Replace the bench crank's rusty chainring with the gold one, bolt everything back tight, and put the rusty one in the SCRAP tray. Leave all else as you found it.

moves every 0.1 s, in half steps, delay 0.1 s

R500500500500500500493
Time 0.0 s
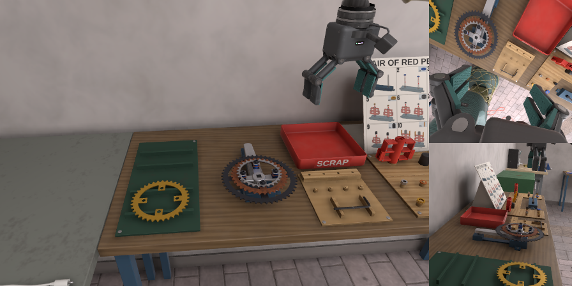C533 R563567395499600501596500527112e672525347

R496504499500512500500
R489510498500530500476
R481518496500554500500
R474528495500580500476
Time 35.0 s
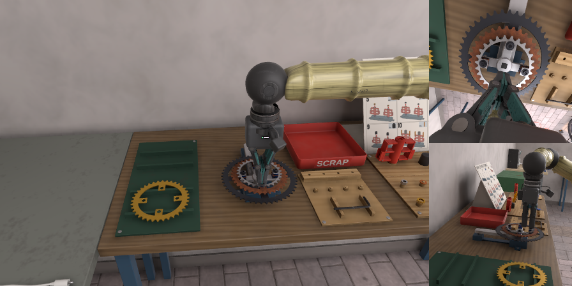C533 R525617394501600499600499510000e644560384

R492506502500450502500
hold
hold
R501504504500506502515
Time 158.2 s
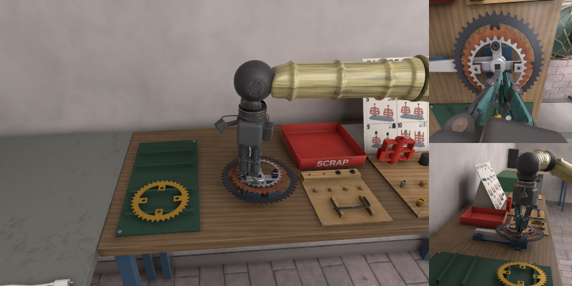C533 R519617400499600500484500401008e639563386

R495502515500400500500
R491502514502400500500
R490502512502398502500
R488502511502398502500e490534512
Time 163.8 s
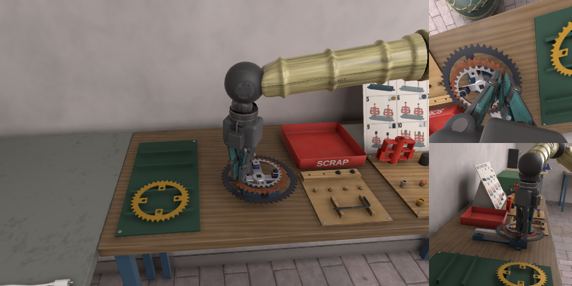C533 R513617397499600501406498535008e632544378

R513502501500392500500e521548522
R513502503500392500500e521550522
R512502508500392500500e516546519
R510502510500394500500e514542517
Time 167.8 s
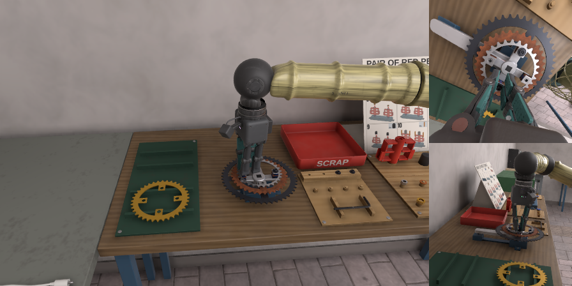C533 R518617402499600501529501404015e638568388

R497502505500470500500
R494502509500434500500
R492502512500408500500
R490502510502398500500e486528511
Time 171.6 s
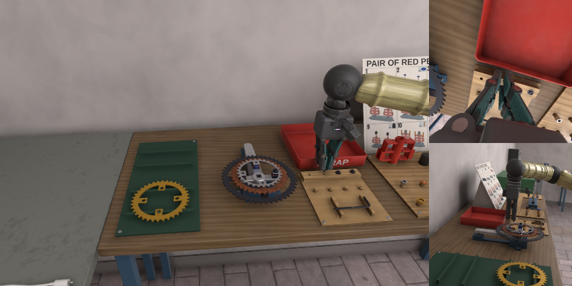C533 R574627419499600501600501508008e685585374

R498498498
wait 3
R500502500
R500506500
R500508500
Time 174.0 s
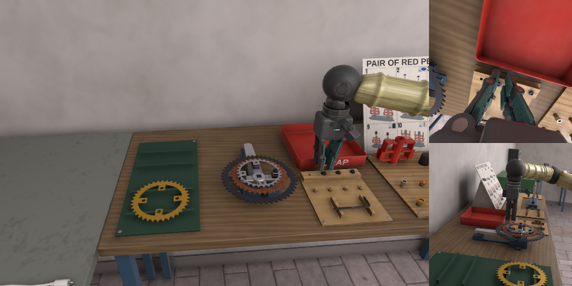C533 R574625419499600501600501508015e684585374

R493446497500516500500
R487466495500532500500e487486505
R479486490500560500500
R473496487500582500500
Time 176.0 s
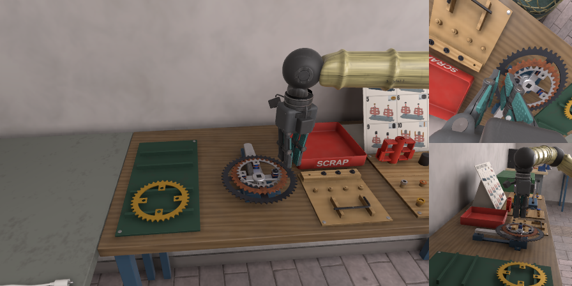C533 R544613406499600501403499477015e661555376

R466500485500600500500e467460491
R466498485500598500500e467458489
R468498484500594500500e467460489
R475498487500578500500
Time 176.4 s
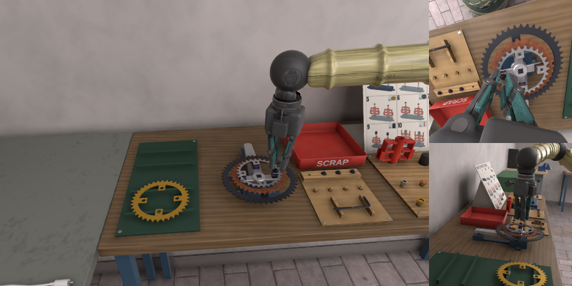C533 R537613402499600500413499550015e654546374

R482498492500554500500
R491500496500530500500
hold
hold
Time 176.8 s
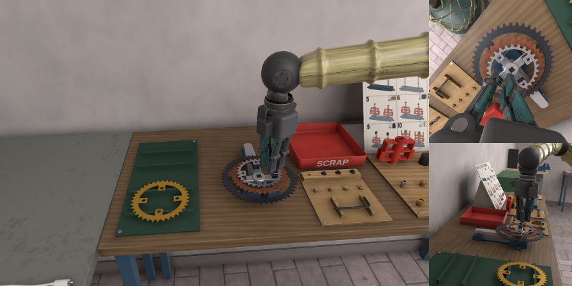C533 R533613400499600500442499582015e649540372

hold
hold
R500510498
R500518500
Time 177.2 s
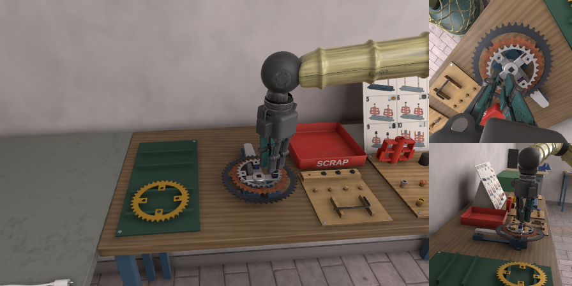C533 R533613400499600501443499582015e649540372

R500522500
R500520500
R500512498500500502500
hold
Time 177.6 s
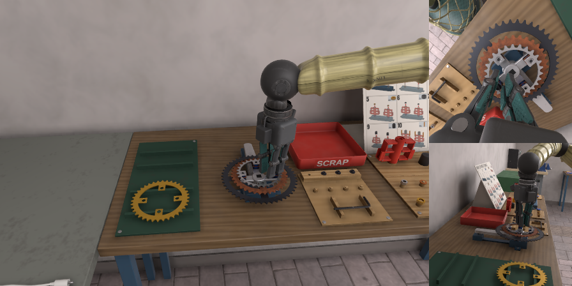C533 R533618400499600500443499582015e649542373

hold
R498500500
R498500500500500500485
hold
hold
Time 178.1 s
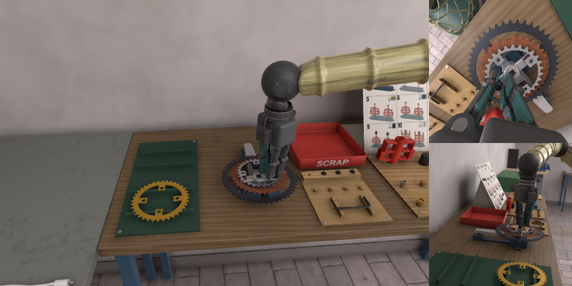C533 R533618400499600500443499582012e649542373

hold
hold
hold
R500500500500492500500
R500500500500484500500
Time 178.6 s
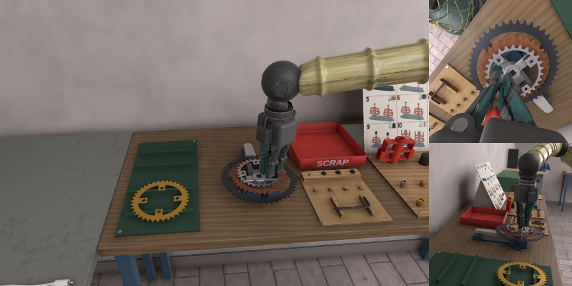C533 R533618400499600500442499582008e649542373

R502502500500476500500
R502502498500468500500
R503502497500456500500e510522510
R505502497500442500500
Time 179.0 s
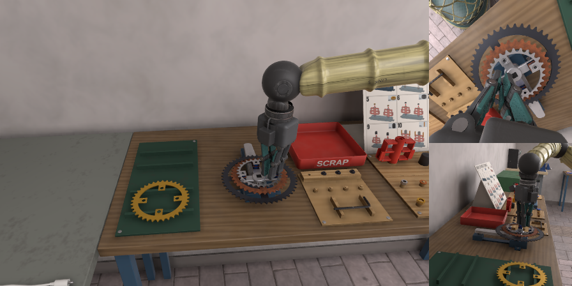C533 R534618399499600500427499568008e650543373

R508502498500420502500
R510502498500402502500e522540516
R513502501502394500500e520544516
R513502503500392500500e519542514
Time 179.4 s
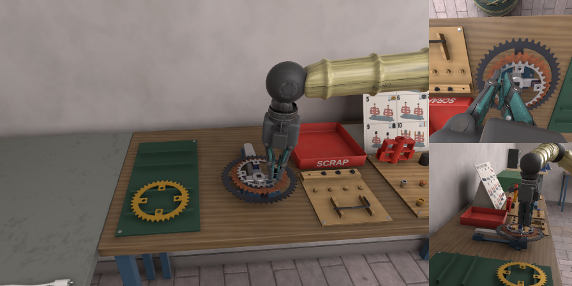C533 R536618398499600500401499512008e654550376

R511502506500394500500e517538513
R510502508500398502500e515534511
R508502510500398502500e513536512
R507502513502398502500e509536512
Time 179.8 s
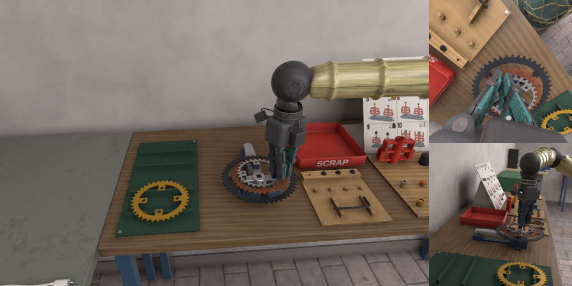C533 R539618399499600500421499439008e657558379

R503502514502398502500e506532511
R501502516502398500500e502532512
R499500516502398500500e501532512
R495500515502398502500e499530513
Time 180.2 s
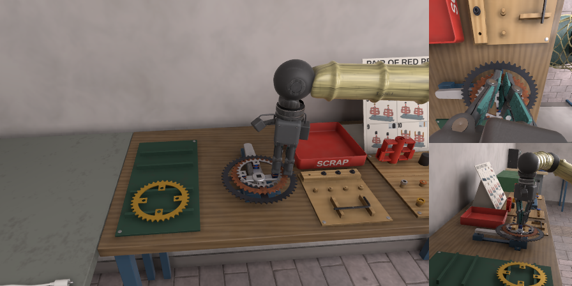C533 R540618402499600500486500401008e659565381

R493500516502400502500e497530513
R491500514500398502500
R488500513500398502500
R488500511502400502500
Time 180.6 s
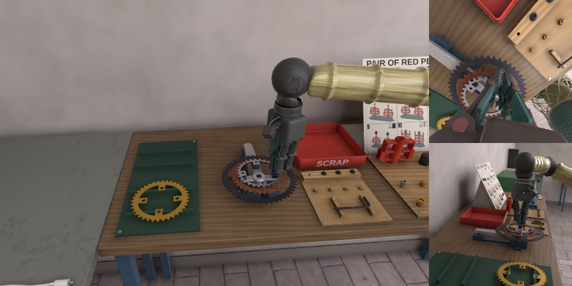C533 R540618404499600500558500419008e658571384

R486500509502400502500
R485500505500396502500e488528513
R484500503500394502500e488530513
R484500499500394502500e488524511
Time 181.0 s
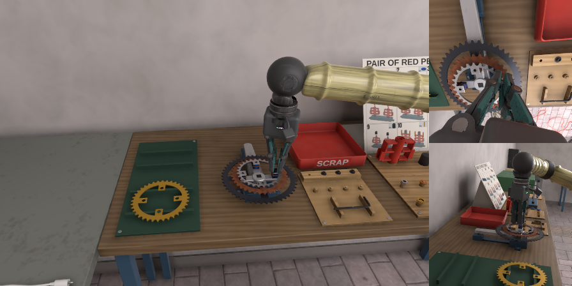C533 R537618406500600500598500482008e655575386

R485500497500394502500e488524511
R487500495500394502500
R488500492500394502500
R490500492500410502500
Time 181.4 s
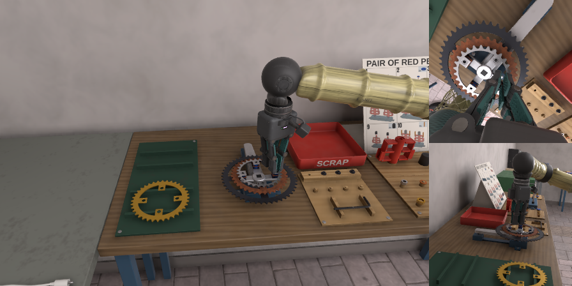C533 R534618405499600500582500558008e652580388

R495500495500452502500
hold
R500500500500498500500
hold
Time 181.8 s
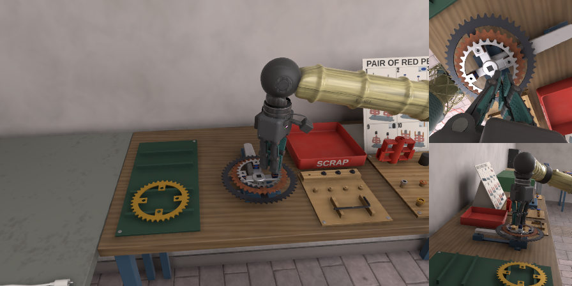C533 R533618404499600501559500580008e651582389

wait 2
R500500500500506500510
R500498502502518500507
R505498503500552500500e503494497
R507498505500586500500
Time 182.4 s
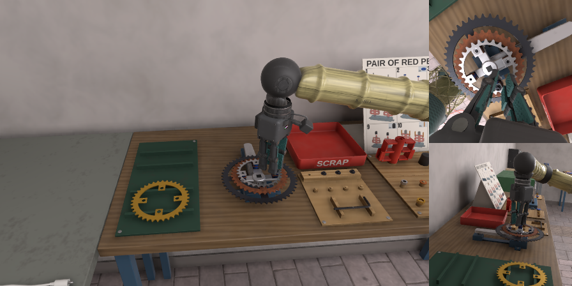C533 R533618405499600501564500577015e652581389

R509498506500600500500
R511498506500604500500e512482491
R513500501500604500500e514484491
R514500499500604500500e514484491
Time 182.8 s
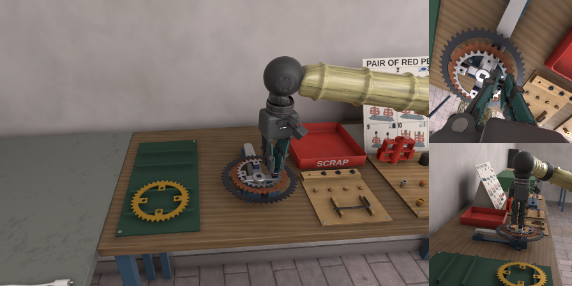C533 R535617406499600501599501517015e654578387

R511498496500604502500
R511500494498602502500
R510498492498602500500
R508500490500602500500e508480490
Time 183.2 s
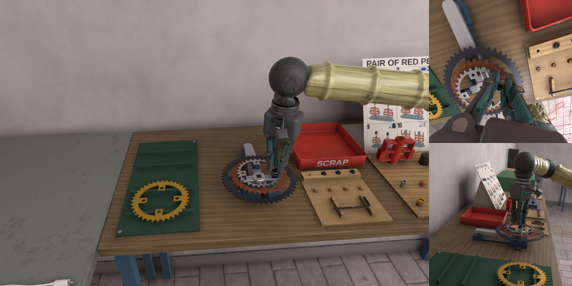C533 R538618405499600501582502442015e657573385

R506500489500600500500
R504500489498600500500
R502498489500600500500
R499498486500598500500e502476489
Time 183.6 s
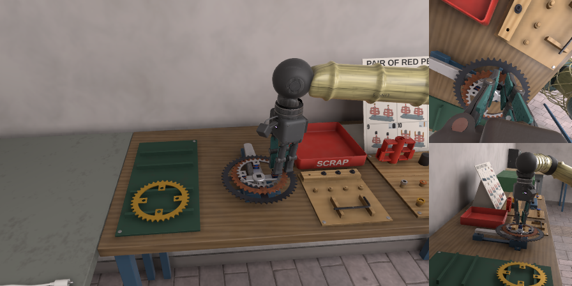C533 R540618403499600501519501402015e659568383

R497500486500598500500e500478492
R496500489500600500500e498474490
R492498490500602502500
R489500488500604502500
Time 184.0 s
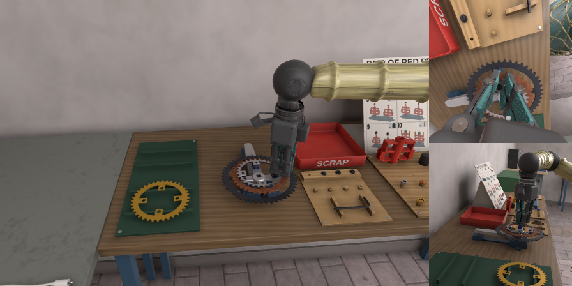C533 R539618401499600501447501415015e658562380

R488500492498604500500
R487500495498604500500e484468491
R487500497500602500500e484470491
R487498499500604500500e483466489
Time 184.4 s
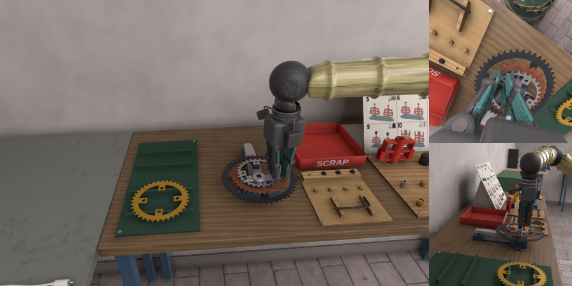C533 R537618399499600501403499478015e656555378

R486498501500606500500e481464488
R485500505500608500500
R487500507500608500500
R490500508500608502500
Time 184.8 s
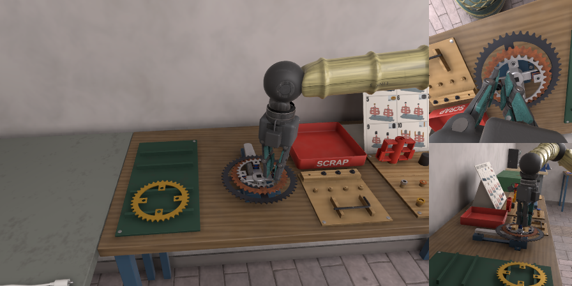C533 R534618399499600501416499554015e651547375

R493500508500584502500e487474486
R497500505500540500500
R498500500500508500485
R500502498500494500500
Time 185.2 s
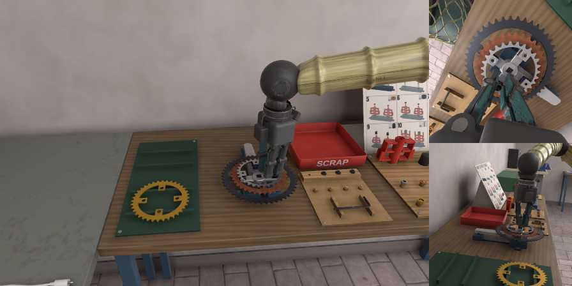C533 R532618401499600501460499592015e648541372

R501502496500468500500
R505502495500428500500
R509502492500400500500
R511502494502392500500e525544519
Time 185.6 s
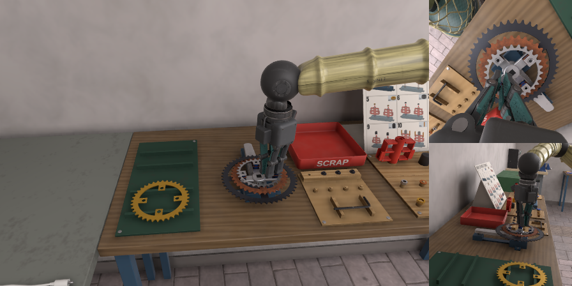C533 R533618400499600501438499578008e650543373

R512502498500392500500e525546519
R513502501500394500500e522542516
R513502503500394500500e519540514
R511502506502394500500e517538513
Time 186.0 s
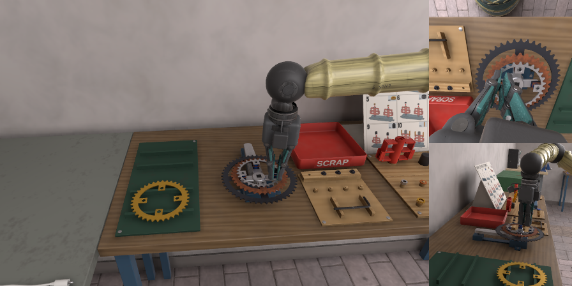C533 R536618398499600501401499511008e654552377

R510502508502394500500e515540513
R508502510500396500500
R507502513500398500500
R505502513502398500500
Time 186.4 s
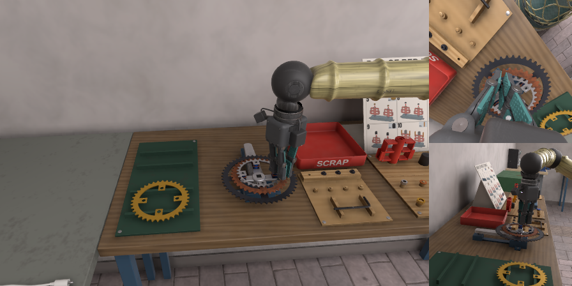C533 R539618399499600501422500438008e658560379

R501502516502398502500
R499502516502398502500e502532512
R495502515502398500500e499534515
R493502516502398500500e497530513
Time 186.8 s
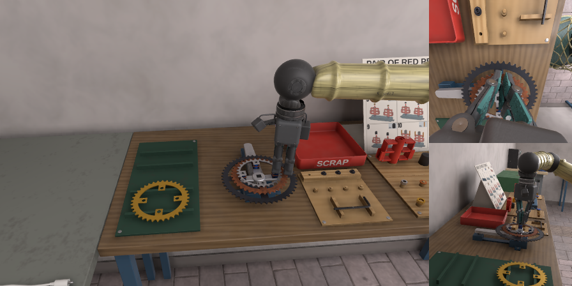C533 R540618402499600501486500401008e659566381

R491502514500400502500e494528511
R488502513500400502500e492528512
R488502511502398502500e490526512
R485502507502396502500e488524513
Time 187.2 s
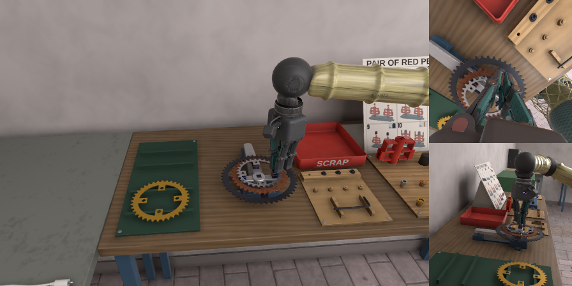C533 R540618405499600500558501419008e658572384

R483502506502396502500e486526513
R482502504500394500500
R484502499500394500500
R485502497500396502500
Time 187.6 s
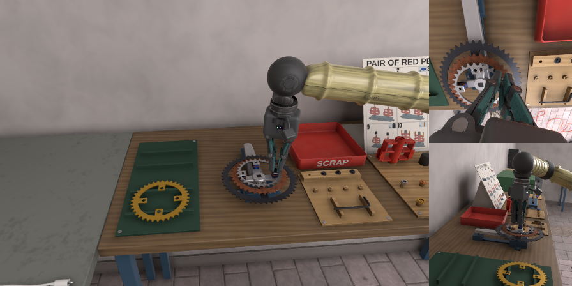C533 R537618406500600501599500483008e655576387

R485502495500396502500e488526511
R486500493500394500500e488526511
R490500490500396500500e491522508
R494500491500430502500
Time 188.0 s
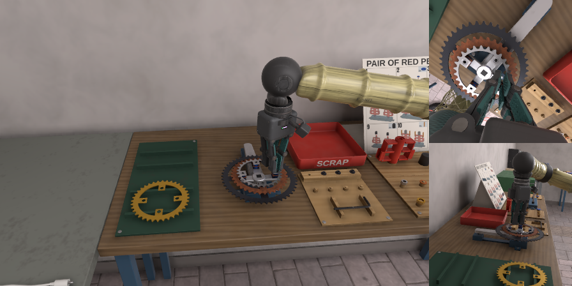C533 R534618405500600501581500558008e652581389

R497502497500472500500
hold
hold
R502500500500506500510
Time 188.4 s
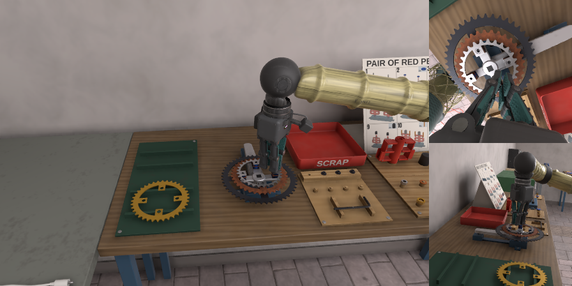C533 R533618405499600501559500580008e651582389

R502498502500518500507
R505498503500552500500
R508498507500586500500
R511498506500600502500e512482491
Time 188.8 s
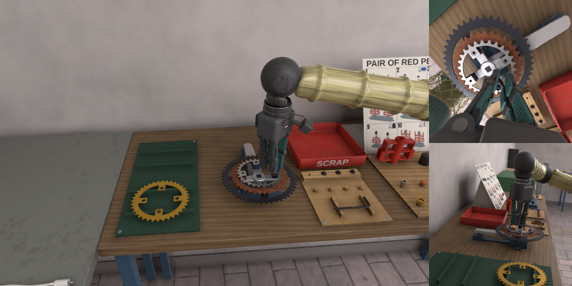C533 R534617405499600501574500568015e652581389

R511498504500604502500e515490493
R513500501498604500500
R512500499498604500500
R512498498500604500500
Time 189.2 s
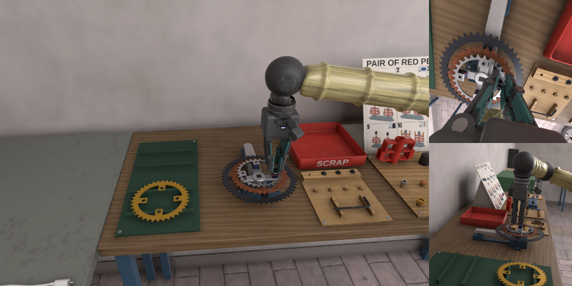C533 R536617406499600501600501497015e654577387

R511500494500604500500e514480489
R510500492500602500500e512482489
R508500490500602500500e512480489
R506498489500600500500e510478490
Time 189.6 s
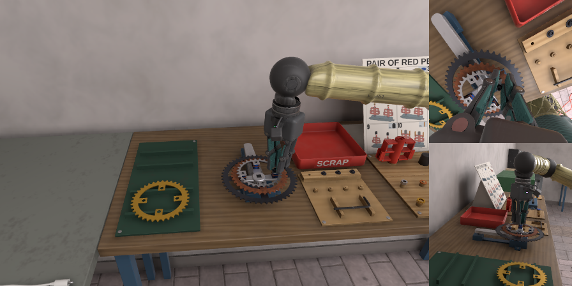C533 R539618405499600501569501428015e657572384

R503500487500598500500
R501500487500598502500
R499498488500600502500
R498498488498600500500e500474490
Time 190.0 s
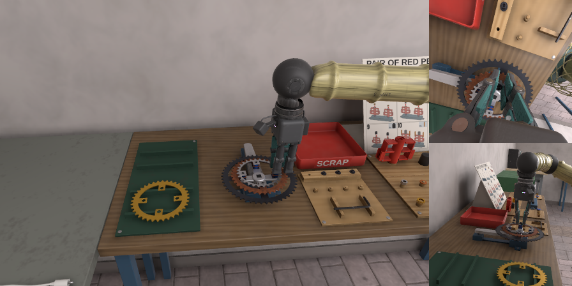C533 R540618402499600501501501400015e659567382

R494500489498600500500e496478493
R492500490500602500500e494472491
R491500488500602500500e492468490
R488498490500602500500e489466488
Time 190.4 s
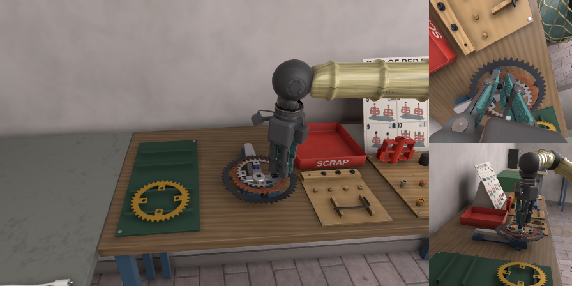C533 R539618400499600501431500428015e658561380

R487500495500604500500e485466489
R487500497500604500500
R487498499500604502500
R486498501500604502500
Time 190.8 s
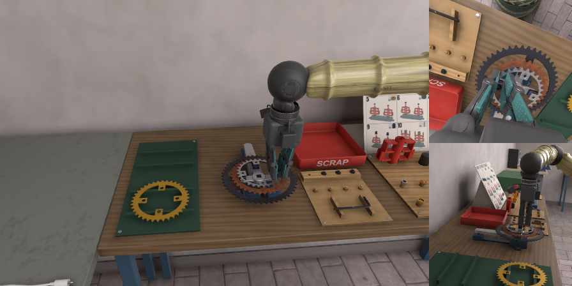C533 R536618399499600501400499497015e655553377

R487500505500606500500e479466488
R487500507498610500500
R490500510500608500500
R491500508500584500500
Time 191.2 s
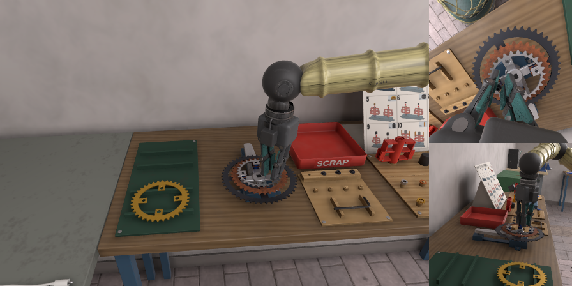C533 R533618400499600501429499570015e650545374

R497500503500540500500
R500500500500508502485
R502502500500494500500
R502502498500468500500e508518510
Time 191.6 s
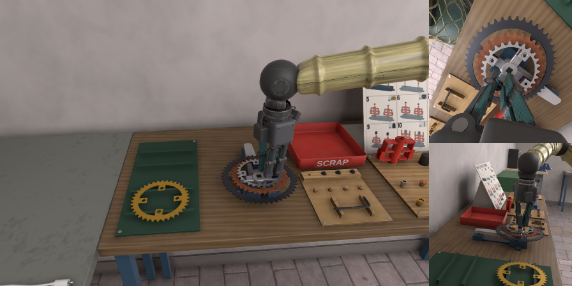C533 R533618400499600501460499592011e648540372

R505502493500428500500
R509502492500400500500
R511502494500390500500e522546518
R511502496500390500500e524546517
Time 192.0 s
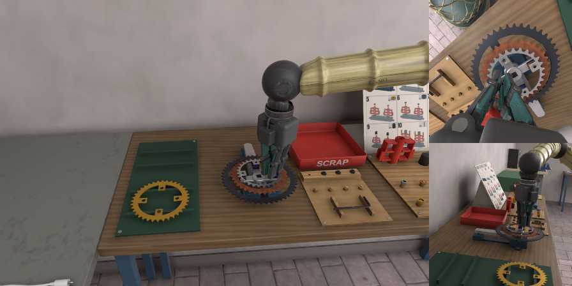C533 R534618399499600501423499564008e651545374

R512502499500392500500e522542516
R513502501500392500500e519540514
R511502506500392500500e517538513
R512502508500394500500e515538513
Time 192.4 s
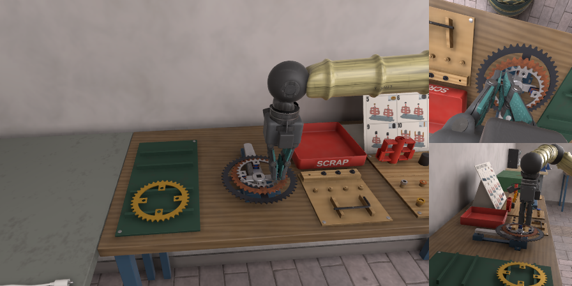C533 R537618398499600501401499489008e655554377

R508502510502396500500e513540514
R506502511502398500500
R505502513502398500500
R503502514502398500500
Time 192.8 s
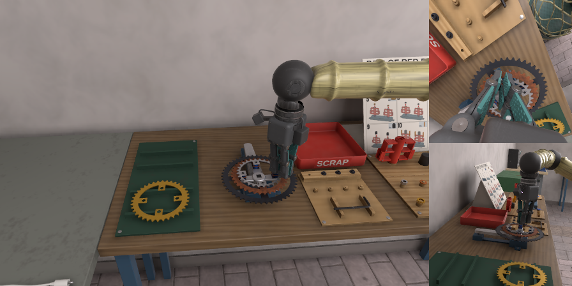C533 R539618400499600501437500423008e658562380

R499502515500400500500
R497502515500400500500e499530513
R495502515502398502500e497532513
R493502514502398502500e495532513
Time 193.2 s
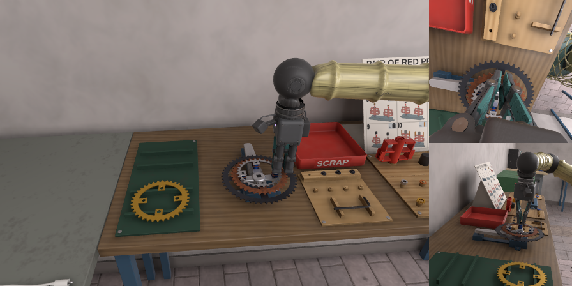C533 R540617402499600500507500400008e659567382

R490502512502398502500e492526512
R488502511502398500500e490524512
R486502509502396500500e488526513
R485502507500394502500e488528513
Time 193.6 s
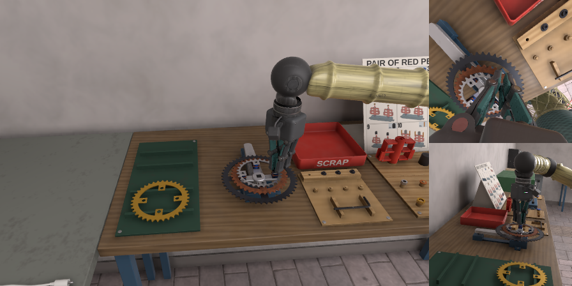C533 R539617405500600501574501433008e657573385

R484502503500394502500e486524511
R484502501502394502500e486522511
R485500497502394500500e486522511
R485500495500394500500e488524511
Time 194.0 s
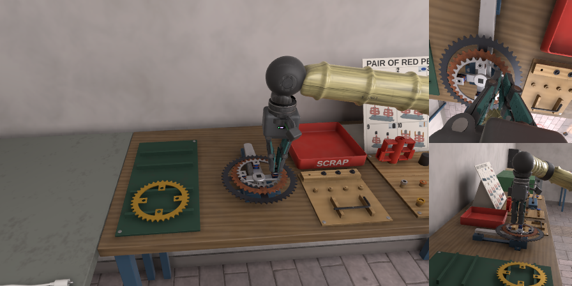C533 R536617406499600501600501505008e654578387

R486502493500396500500
R488502492500400502500
R492502493500434502500
R497502497500474500500
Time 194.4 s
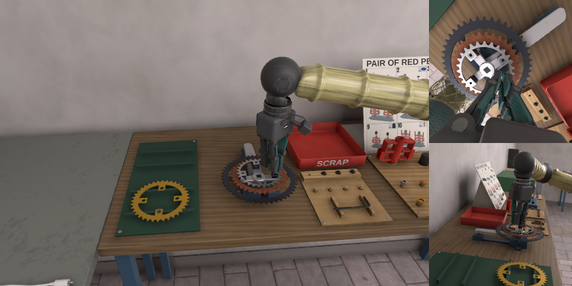C533 R534617405499600501568500573008e651581389

hold
hold
R500500500500504500510
R500498502500516500507
